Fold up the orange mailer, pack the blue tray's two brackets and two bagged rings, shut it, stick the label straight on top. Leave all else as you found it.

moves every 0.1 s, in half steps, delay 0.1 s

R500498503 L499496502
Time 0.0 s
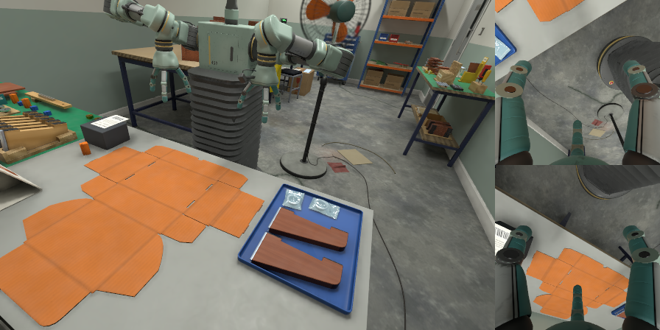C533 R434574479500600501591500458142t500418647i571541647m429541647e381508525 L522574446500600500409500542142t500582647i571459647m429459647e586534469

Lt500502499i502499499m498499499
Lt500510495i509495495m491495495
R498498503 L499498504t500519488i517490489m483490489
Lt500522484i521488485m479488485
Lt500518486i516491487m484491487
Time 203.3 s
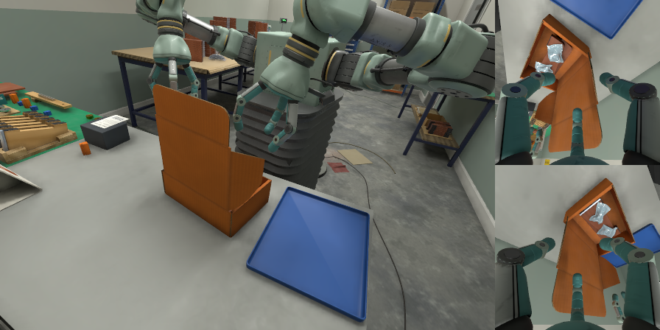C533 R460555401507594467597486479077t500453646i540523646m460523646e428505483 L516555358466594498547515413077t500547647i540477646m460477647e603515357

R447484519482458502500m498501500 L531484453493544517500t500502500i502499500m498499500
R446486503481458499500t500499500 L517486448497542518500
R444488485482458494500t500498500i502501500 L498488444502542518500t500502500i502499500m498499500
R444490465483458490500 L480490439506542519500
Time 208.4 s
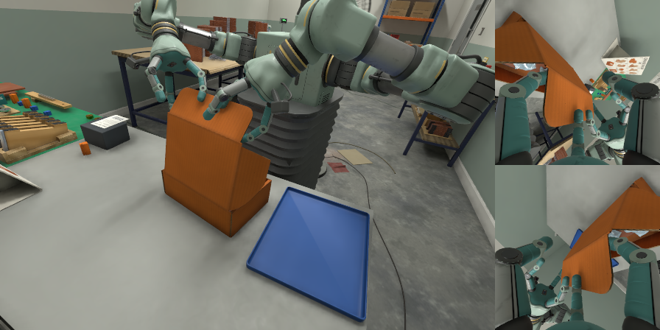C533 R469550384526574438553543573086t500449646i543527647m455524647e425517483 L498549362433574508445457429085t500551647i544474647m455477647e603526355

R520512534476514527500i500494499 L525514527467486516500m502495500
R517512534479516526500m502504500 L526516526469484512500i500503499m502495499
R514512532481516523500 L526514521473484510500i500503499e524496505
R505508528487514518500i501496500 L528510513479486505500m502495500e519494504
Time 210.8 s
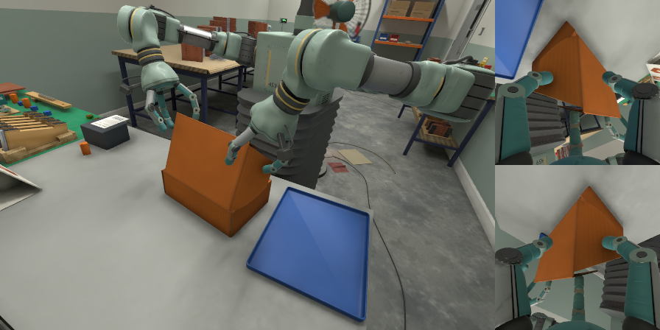C533 R462569394537589472543510590085t500449646i544525647m458529646e425518480 L510569358463589527426490433086t500551647i543475646m459469646e601526355

R509496487513514492500 L483494507513488489500m502502500
R517490483515512489500m501497500 L478488514514488488500m501503500
R521490481515510489500m500496501 L476488517515492486500m500503501
R526494477517504490500m500496501 L472492519515496486500m499504501
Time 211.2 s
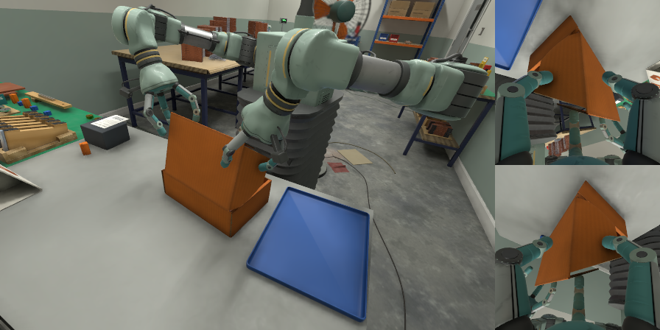C533 R464568392540589477549500587085t500449646i544525647m458528646e427518476 L506569360467589532431500428085t500551647i544475646m460470646e596526355

R527498475517500490500m500496501 L469496520514500488500m499504501
R529500477514496490500 L468500521513504489500i499499501m498504500
R528502478511494491500i498501500m500496500 L470500521513506492500i498499501m498505500
R522502484509496494500i497501500 L477502518510506493500m497505500
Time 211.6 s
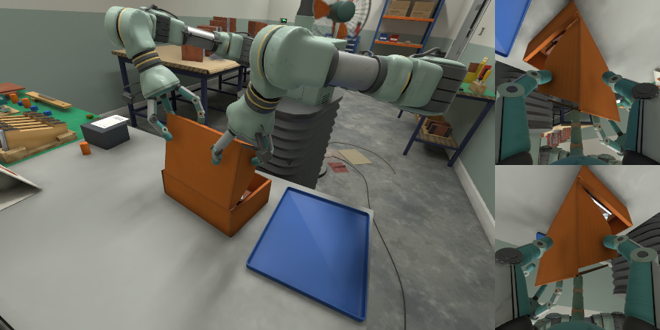C533 R468568387546588486549488587086t500449646i546525646m457526647e432518467 L501568363474588540431511429086t500551647i546474647m458473647e586524355

R515500489506496495500 L485502514508504496500i496500500m498504500
R509500494m499497500 L491500509
Ri496500500 Li495500500
hold
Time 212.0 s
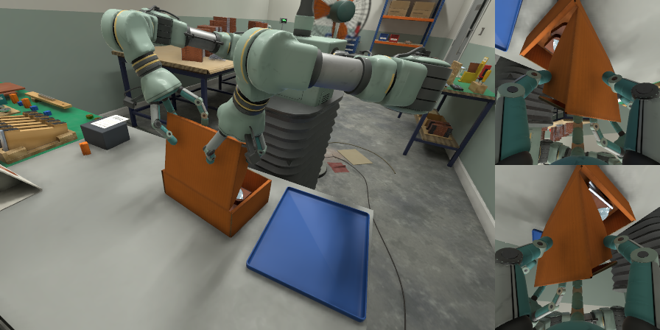C533 R471568385549587491546483587086t500449646i546526646m457525647e435518462 L499569365478587544429517431086t500551647i546474647m456476647e580524356

Ri495500500 Li495501500
hold
Li495501500
Ri495499500 Lm499501500
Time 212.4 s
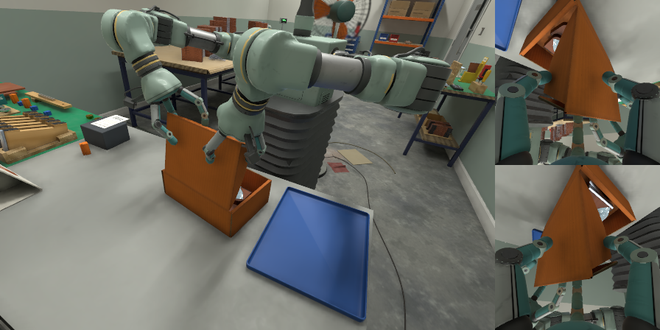C533 R471568385549587491546483587086t500449646i545526646m456524647e435518462 L499569365477587544429517431086t500551647i545474647m456476647e580524356

Rm500499500
Li495501499m500500499
hold
Ri496499500
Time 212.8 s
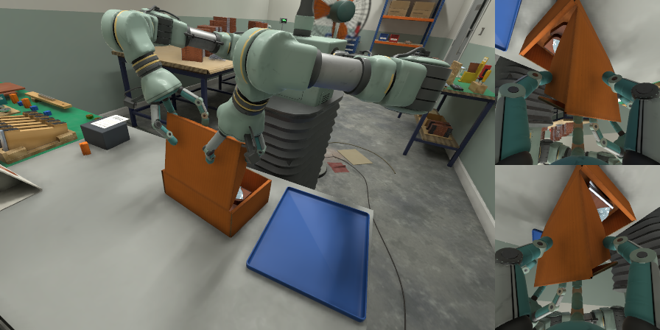C533 R471568385549587491546483587085t500449646i544526647m456525647e435518462 L499569365477587544429517431085t500551647i544475647m455476646e580524356

hold
Ri496498500
Rm501499500 Li496501500m501500501
hold
R502500504m501500500 L502498504498500499500
R504502505498500503500 L503502507
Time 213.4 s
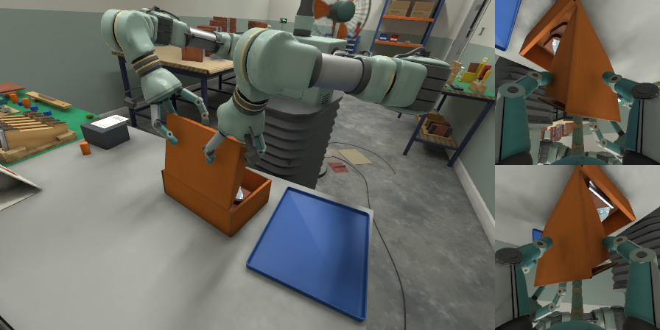C533 R471568385549587491546483587085t500449646i544525647m456525646e435518462 L499569365477587544429516431086t500551647i543475646m455475646e580524356

R507506510498498506500 L506506512494502501500m502500500
R511512515496498509500 L510512517492504501500
R518518520495496511500 L514516522488506503500
R519520521492494511500 L514520525486506502500
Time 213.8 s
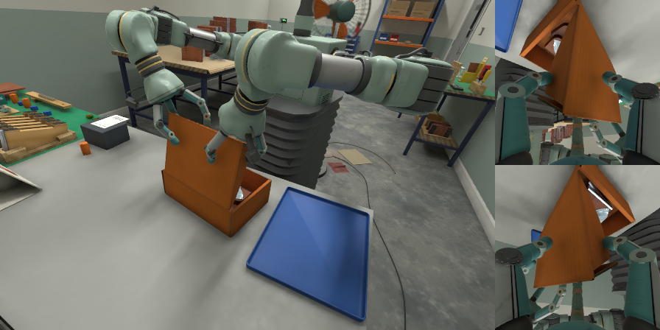C533 R472570387547588490546485588085t500449646i543526647m455526646e434518463 L499570366477588542428515432085t500551647i543474646m456475647e582525356

R521522522492494511500 L513522527485506504500i498502501
R518522523493494513500 L514522525488506503500
R520524524492496514500i498498500m502498500 L514522525487506505500
R520522524491496513500 L516522526485504504500
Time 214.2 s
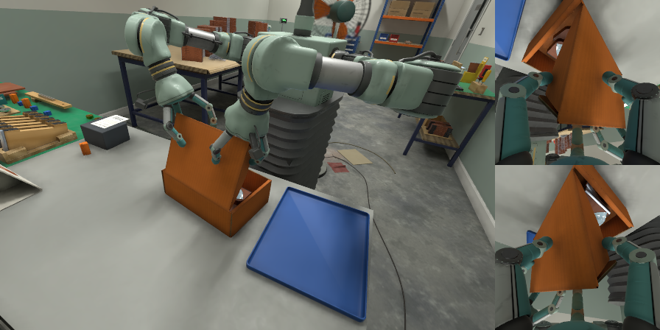C533 R475574390541590488543492590085t500449646i542525647m455526646e432519466 L502574370477591536425507434085t500551647i543475647m456474646e585526355

R518522523490496515500 L516524526481504506500i499501500
R516524522486496517500i499499501m502498501 L516524526480502508500
R516526522483498520500 L517526524479502509500t500499500e526502499
R515526523480500520500i499500500m503498501 L516528522476500513500i499501499m502502501e526506499
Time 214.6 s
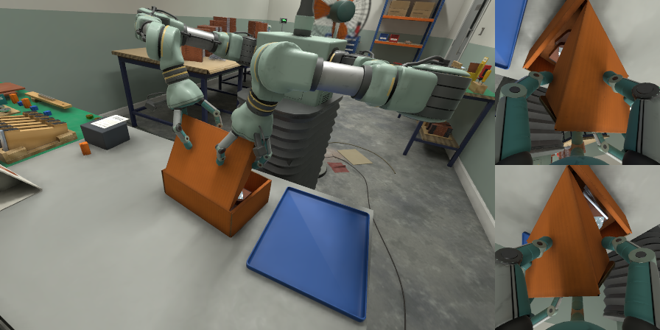C533 R478578394533593483541502591085t500449646i543525647m455526646e431518469 L505578374475593527424498435086t500552647i543475647m456474646e590527355

R514526522480502520500 L515528520476500513500
R513526519480500520500 L516526519476500513500t500498500
R510522517484500518500t500501501 L513522517480500510500
R508516513489500512500m504497500 L509516511484500508500t500497500m502503500
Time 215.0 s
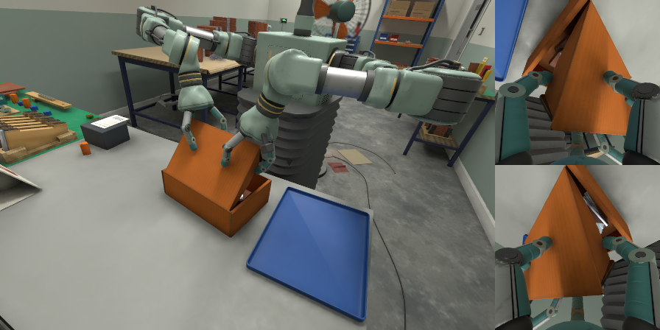C533 R480584398520593471539520590086t500449646i543525647m455526647e429518473 L507583377466593511424480438086t500552647i544475646m456474647e596529354

R506508509493502507500 L506510509t500498500i497501500m501502499
Ri498499500m502498500 L504504505496500502500t500495500i493503500m505503499
Rt500505499i494496499m506497499 Lt500493500i491505500m507504499
Rt500509499i489494499m510494499 Li492504499
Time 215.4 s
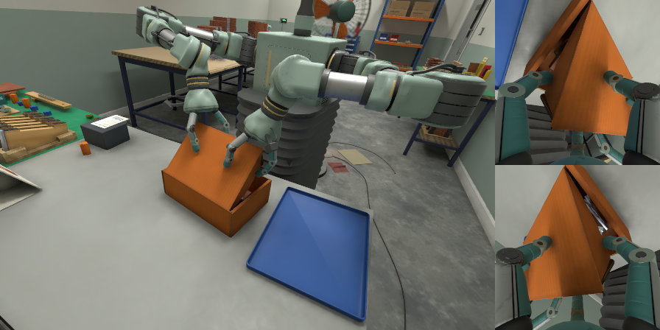C533 R481585399516593466539526589087t500448647i544525647m455526647e429518473 L508585378463593506425474439086t500552647i543475646m456475647e597529354

Rt500512499i485492498m514492498 Li495503499
Rt500508499i490495499m509493499 Lt500494500i498501500m504504500
Rt500505499i498498499m505495499 Lt500496500i501500500m502503500
Rt500503499i505502500m502495499 Lt500497500i502499500m500502500
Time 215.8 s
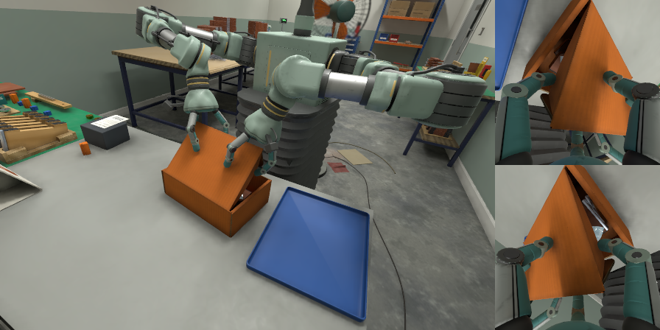C533 R481585399516593466539526589077t500451647i536521646m458526647e429518473 L508585378463593506425474439081t500552647i539477646m458475647e597529354

Rt500501500i506503500m499496500 Lt500498500i503499500m499502500
Rm499497500 Li501499500m499501500
Rt500501500m499498500 Lt500498500m499501500
R500498500500500500500t500501500 Lt500497500i497501500m500501500
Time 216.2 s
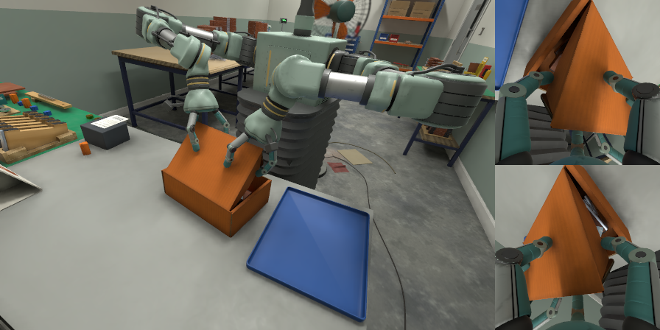C533 R481585399516593466539526589084t500449646i542524646m457526647e429518473 L508585378463593506425474439085t500552647i543476646m457475647e597529354

Ri499500500m499499500 Lt500495500i494503500m502503500
Li493504500m503503500
R502500501
Ri499500500 Li498501500m502502500
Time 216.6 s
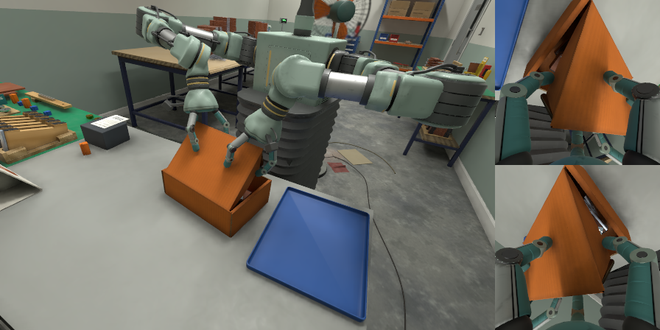C533 R481585399516593467538526589086t500449646i543525646m456526646e429518473 L508585378463593506425474439084t500552647i541477647m457475647e597529354

Lt500497500i500500499m501502500
Lt500498500i501499500m499501500
R503502502500500503500t500500501 L500502503498498499500i501500500
R504508505498502506500 L502508504494498498500m499501500
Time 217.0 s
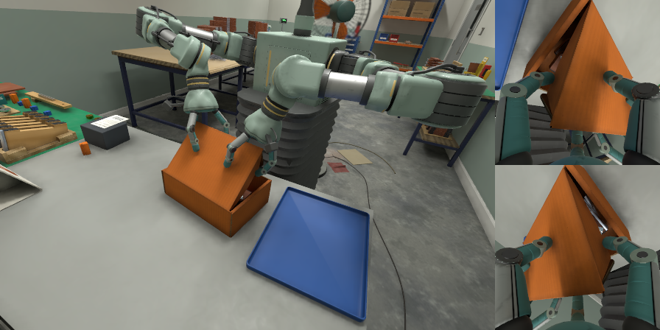C533 R481585399516593466538526589086t500449646i544525646m456526646e429518473 L508585378463593506425474439084t500552647i542476647m457474647e597529354

R507516507499502512500t500501500e509492484 L506516509488498496500i498502500
R509524509498504516500t500505499i494497500m503496500e515488476 L507524510483496496500t500496499i495503499m503503500
R509528511503506520500t500507499i491496500m506494500 L511528513481494492500t500494500i492505499m506505500
R508530513505508521500 L512530511483492490500t500493500
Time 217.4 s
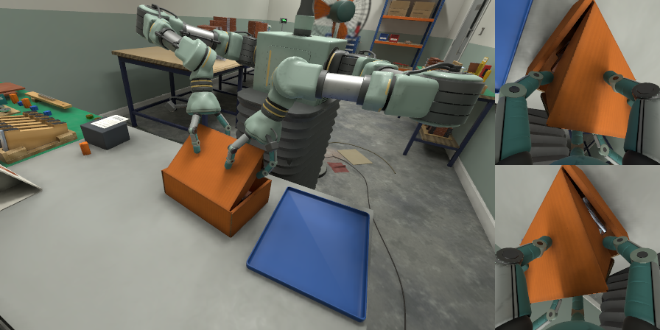C533 R481588400510593466538529588086t500449647i544525646m456527646e430516471 L509588379464593500425472440086t500552647i543476647m456473647e596529354

R503526517510508517500 L517528507488494486500t500495500i496502500m504505500
R498520523513506512500t500505500i495498500m503494500 L522522503492496484500t500496500i499500500m501504500
R495512528515500503500t500503500i498499500m501495500 L528512503499500484500t500497500i501499500m499503500
R491502533514496498500t500502500i501500500m500496500 L534504504505504486500t500498500m499502500
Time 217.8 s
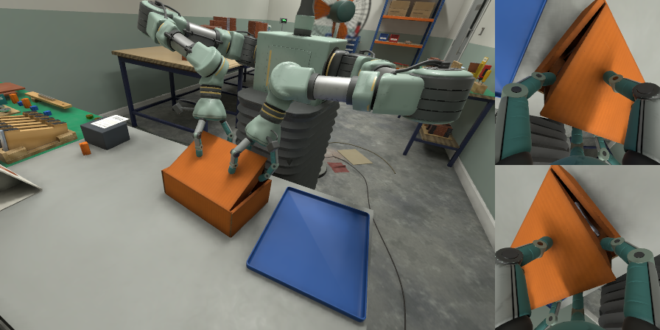C533 R482592402498595469537530588082t500450646i540524647m457526647e434514466 L512592380470595490425471440082t500552647i540478647m458474647e591528354

R490496537513492492500i502501500m499499500 L536496504511506488500m499500500
R490492537513492492500t500501500i501500500 L538494502513508489500t500498500i500499500
R492494536512490494500m500501500 L535494503511508491500t500498500i501499500
R494500533509492494500t500500501i503501500 L534500504509510491500i503498500
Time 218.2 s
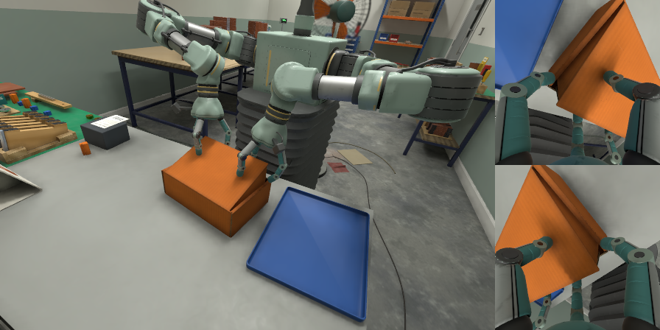C533 R480593409502597478534520592083t500449646i541524647m456524647e431513470 L519593380478597496421480442084t500553647i541477646m456475647e596527354

R496506529508492496500 L528506505505508493500t500497500
R500508520t500501500 L518508506502506497500
L509504504t500496500
R502500504
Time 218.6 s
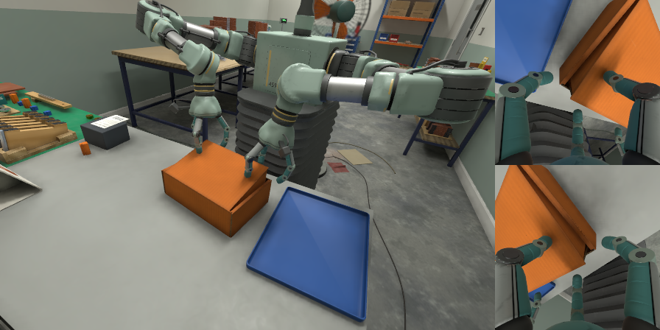C533 R480593413505598482530516594086t500448647i544525647m456525647e430514472 L523594381481598500418484445086t500552647i543475646m456475647e599527354

hold
hold
R499500504t500502500 L503500502t500496500
R500504507500498500500 L505504503501502498500
R502512511499496502500 L508512506498504499500
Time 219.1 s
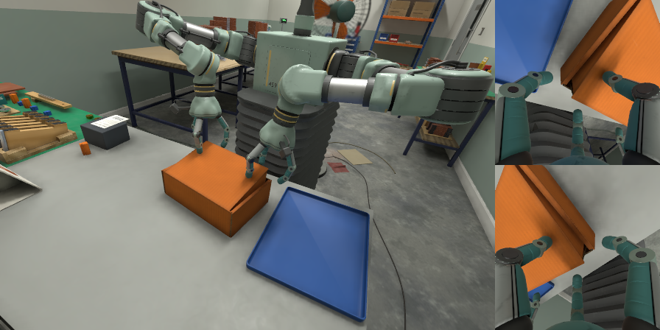C533 R480594414505598482530516594085t500449647i544525647m456525647e430514473 L523594381480598500418484445085t500551647i544475646m456475647e599527355

R504522515498494503500 L511522508497506500500
R506528516498494503500 L513528509494506501500
R506530516498494503500 L515530510
R505524513498496503500 L513524509497504500500t500498500
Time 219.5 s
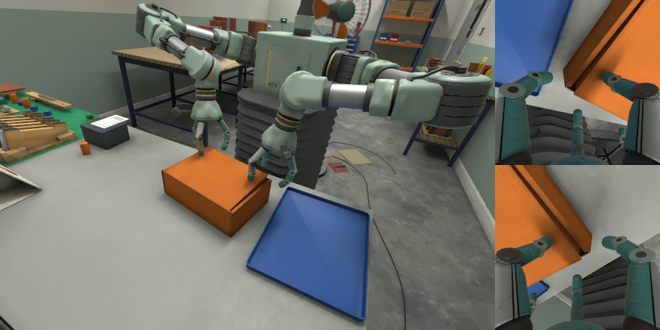C533 R480598416505598481527517595085t500450647i544525647m456525647e429516473 L525598382480598499416483449084t500550647i544475646m456475647e600529354

R503516510 L509518509
R503508507499498502500 Lt500499500
L502504504
hold
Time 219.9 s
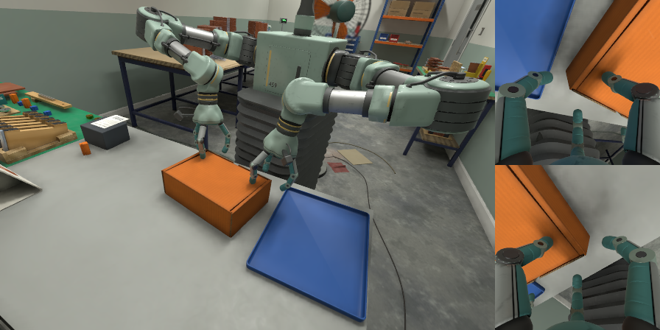C533 R481601417503598480525519595085t500450647i544525647m456525647e429518472 L526601383480598498416482450084t500550647i544475646m456475647e601531354

hold
Rt500500499 Lt500499500
hold
hold
Rt500501501
Rt500501501
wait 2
R499490502500502500500t500503500i497498500m503499500 L500492500498500499500t500497500i497502500m503501500
R494478501499504502500t500508500i490494499m511494499 L498480496497498500500t500492499i490505499m509505498
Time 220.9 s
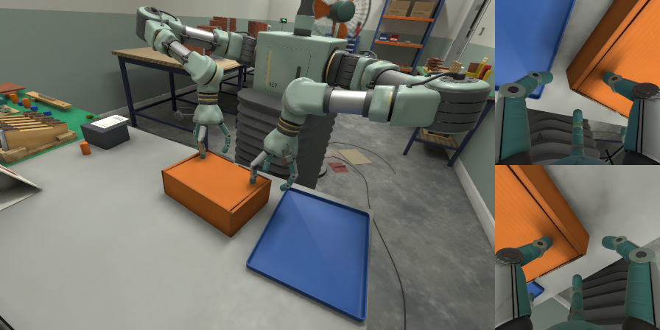C533 R481601418503598480525519595085t500449647i544525647m456525647e429519472 L527601383479598498416481450085t500550646i544475646m456475647e601532354

R487458498496506502500t500518497i478488495m522488495 L497460488496494502500t500483498i479512496m521512496
R477442498494508505500t500521496i474486493m526485493 L494442481496488502500t500480496i476514493m524514493
R456438503491504509500t500501500i501501501m499501501 L484436467497482498500t500500501i500500501m500500501
R434444509492498511500t500495502i507504503m493504503 L473442451501476491500t500499502i503498503m497498503
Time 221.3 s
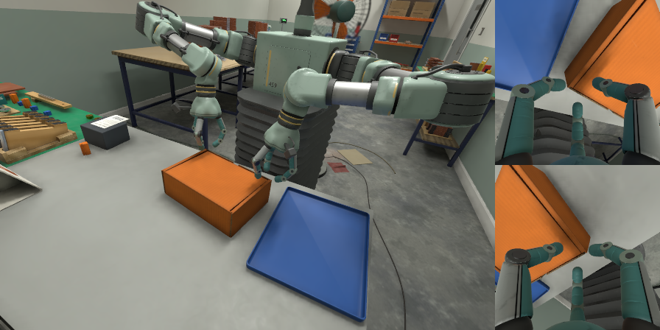C533 R477594417501597477528522594038t500469644i521513642m479512642e428515475 L526594380479598495418480446040t500532644i522487642m477487642e602528355

R408456518491490516500t500494502e481468578 L457454433506470485500t500500502i503498504m497498504
R389464524492486519500t500500501i503501501e480474589 L449462420510466480500t500492500i495503501m504502501
R379470529490482520500m499501501e481484595 L446468414511464478500t500496500i497502500m503502500
R376472529491482523500t500503501i499499501m501500501 L449470420510466480500t500496500i496502500m504502500
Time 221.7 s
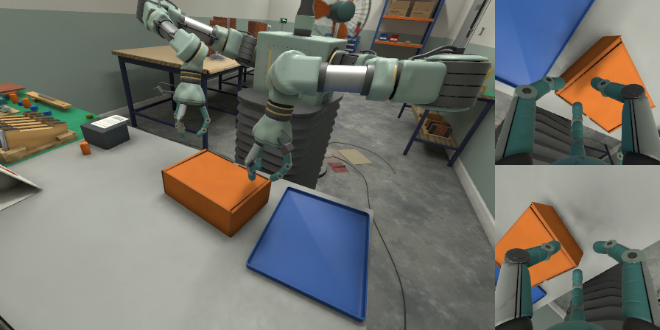C533 R461586419493596472520529594057t500463646i531518646m469518646e426509488 L519586368489599496428490431044t500531646i525485646m474485646e595522355

R376472532491480523500t500505499i493496499m507496499 L459478437507472483500t500496500i496502500m504502500
R380474534491480523500t500503500i498499500m502498500 L473484456504482488500m504502500
R384478542491480523500t500506499i494497499m506496499 L487490476502490494500t500496500i497502500m503502500
R386482549490480525500t500510497i489494496m511494496 Li496502499m504502499
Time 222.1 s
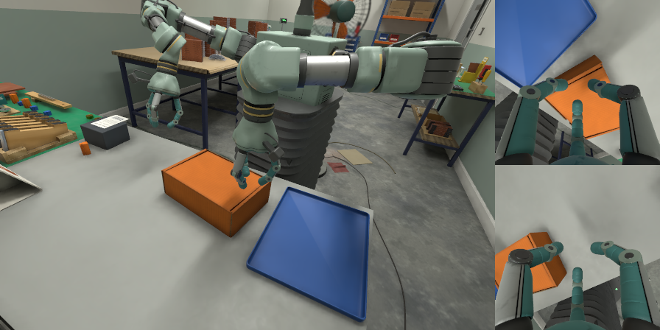C533 R438582425484592465504536593048t500467646i528516646m472516646e422508506 L512583357500600500439500421035t500526646i522487646m478487646e583518356

R389486559489478526500t500502500i498499500m502499500 Lt500489496i486508493m514508493
R391492567489478526500t500505499i494496498m506497498e502552614 Lt500498499i497502499m504502499
R396496573489478526500t500497502i504503503m495503503e507568621 Lt500492497i490506496m510506496
R399498580489478526500t500500501i502501502m498501502e516576619 Lt500504503i507496504m493496504
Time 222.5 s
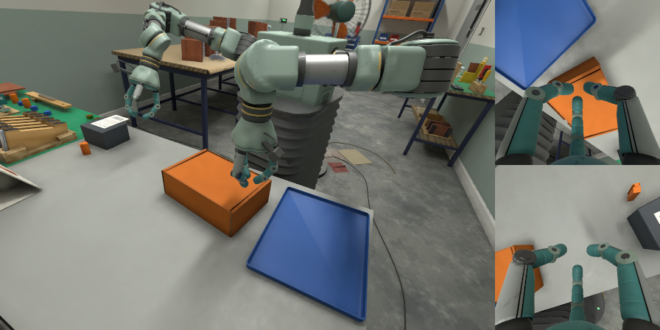C533 R418580435476587456486542590034t500474645i521512644m479512644e422514527 L512583356500600500440500420018t500520644i514492643m486492643e582518357

R407496586489478526500t500501500i498499500m502499500
R412494592487476528500t500502500i499499500m501499500
R425492599489476529500t500504499i495497498m505497498
R434490606489476529500t500510497i488493495m512493495 Lt500501500
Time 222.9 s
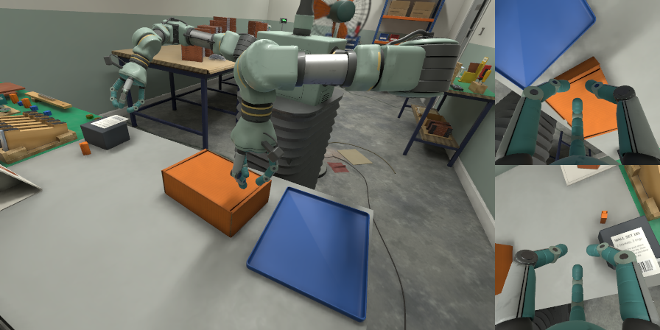C533 R399580452470577444464545582033t500475646i521512646m479512646e428531555 L512583356500600500440500420029t500523647i519489646m480489647e582518357

R446486614489476529500t500500501i499500500m500500501
R455488618487474528500t500506499i493496498m507496498e577584599
R461498613489476526500t500499502i504502503m496502503e576576584
R466512599490478525500t500503499i497498500m504498499e566566562
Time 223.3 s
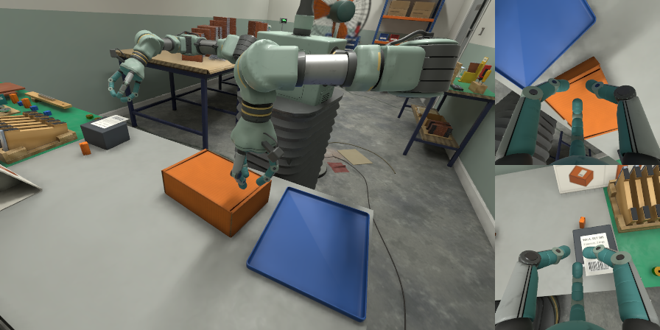C533 R390578470467569435447543573020t500480645i514508644m485509644e438542570 L512583356500600500440500420030t500523647i520488647m480488647e582518357

R474536570493484520500t500497501i504502502m496502502e548546539
R483558544495490514500t500499501i503502502
R493562520
R497552508500498503500
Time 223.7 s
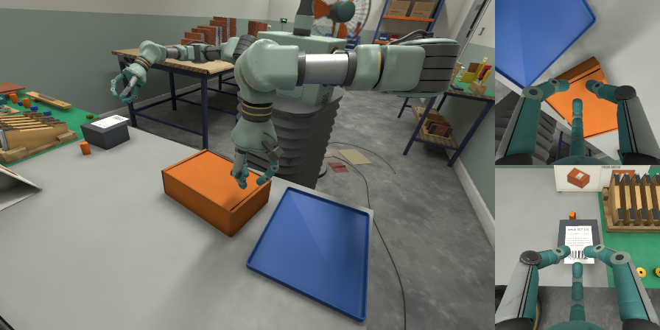C533 R385585482466562429436540566025t500479646i517510646m482510646e448552579 L512583356500600500440500420030t500523647i520488647m480488647e582518357

R502528501
hold
hold
hold
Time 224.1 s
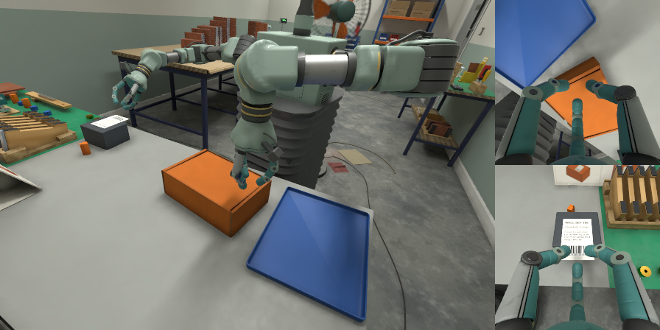C533 R385591482466562429435539565026t500479647i518511647m482510646e449553579 L512583356500600500440500420030t500523647i520488647m480488647e582518357

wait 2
R504496498 L503498500
R503496495 L504498498
hold
R503496500
hold
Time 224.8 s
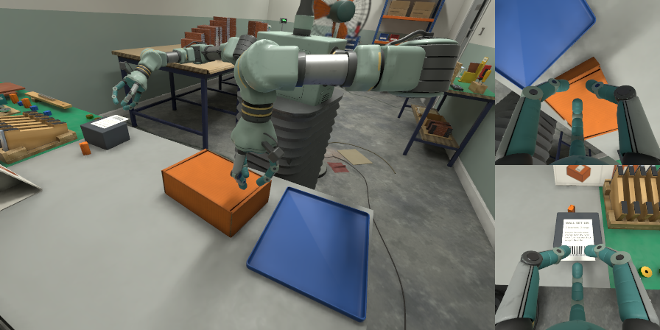C533 R385590481466562429435539565026t500479647i518511647m482510646e449553579 L512583356500600500440500420030t500523647i520488647m480488647e582518357

hold
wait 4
R503504500
R501514498
R501534498e492486497
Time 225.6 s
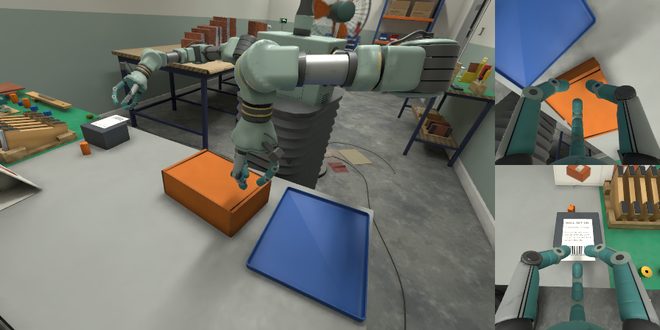C533 R385591481466562429435539565026t500479647i518511647m482510646e449553579 L512583356500600500440500420030t500523647i520488647m480488647e582518357

R500546497e486478492
R499548492e479470488
R494538484e472468480
R490522476e463466469
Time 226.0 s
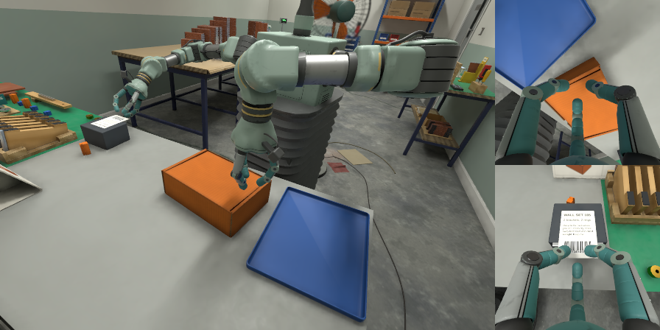C533 R384599480466562429435539565026t500479647i518511647m482510646e447550578 L512583356500600500440500420030t500523647i520488647m480488647e582518357

R488510472t500502500i498499500m502499501e464470467
R492502480t500503499i495497498m503498499e475476477
R499496492t500503500i497498500m502499500e487484488
Rt500502500i497498499m503499499e495488497
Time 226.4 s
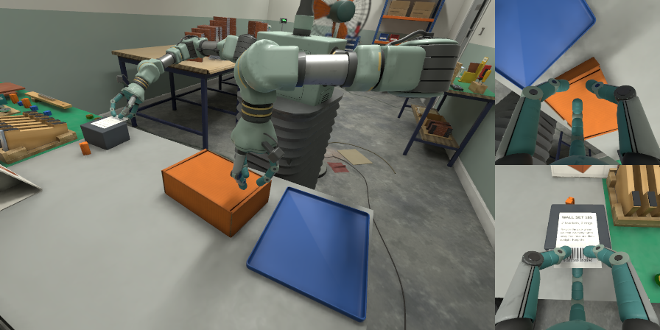C533 R382602476466562429435539565021t500481646i515509646m483509646e442545574 L512583356500600500440500420030t500523647i520488647m480488647e582518357

R505492503t500503499i496497498m505497498
Rt500499500i499500500m500500501
R505494503t500503499i497498499m503498499
R505494503t500502501i500500501m500500501
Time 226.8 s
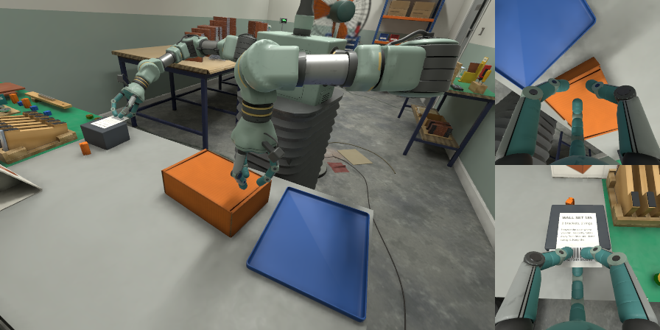C533 R383601477466562429435539565016t500483646i513507645m486508646e442544574 L512583356500600500440500420030t500523647i520488647m480488647e582518357

Rt500503501i498499501m503498501
R505492503t500503501i498499501
Rt500504500i497498500m504498500
R503494502t500503499i497498499m504498498
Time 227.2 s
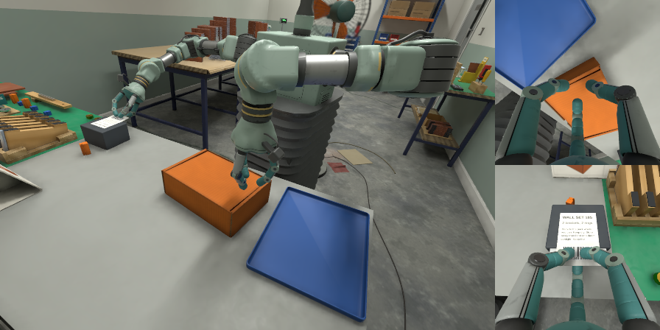C533 R383601477466562429435539565010t500487647i511506646m488507647e442544574 L512583356500600500440500420030t500523647i520488647m480488647e582518357

Rt500506497i493496496m507496496
R502496501t500504498i494497497
Ri496499498m504498498
hold
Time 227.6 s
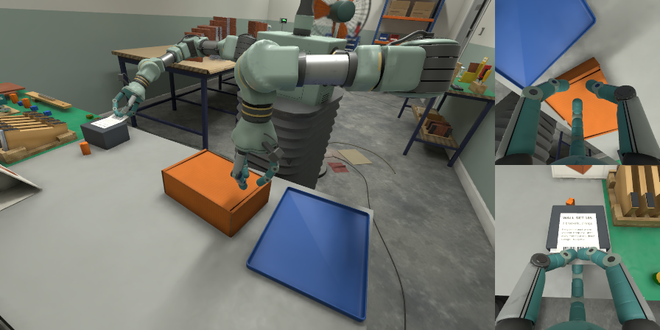C533 R383601477466562429435539565004t500490645i508503645m491505646e443544574 L512583356500600500440500420030t500523647i520488647m480488647e582518357

hold
R502492501
R502488501
R503476500
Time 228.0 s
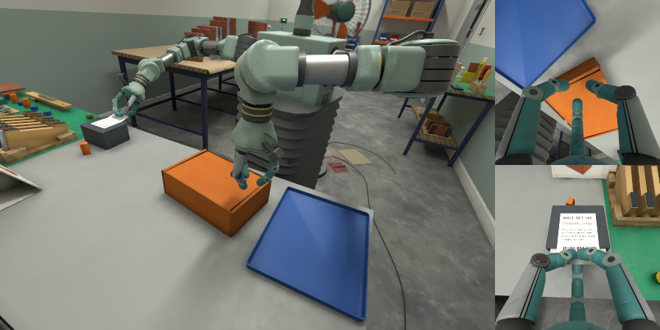C533 R383600477466562429435539565003t500491645i508503645m491505646e443544574 L512583356500600500440500420030t500523647i520488647m480488647e582518357

R501466498i497499499m505498498
R501452498t500502499i496499499
R502442497t500501500i498500500m503498499
R503432492
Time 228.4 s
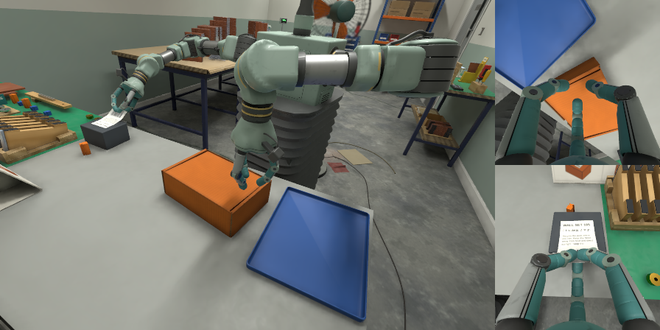C533 R383595477466562429436539566001t500491645i507503645m492505646e443544575 L512583356500600500440500420030t500523647i520488647m480488647e582518357

R505428486i498500499
R510434468t500502499i497499499m503498498
R516446447501502498500
R525462420504502498500
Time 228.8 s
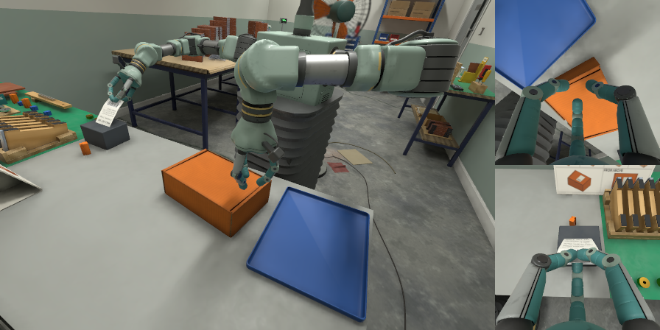C533 R383583473466562429436539566001t500491645i507503645m492504646e443543575 L512583356500600500440500420030t500523647i520488647m480488647e582518357

R531474399504504498500
R538482385504504498500
R539486380504506498500
R540486379505504496500
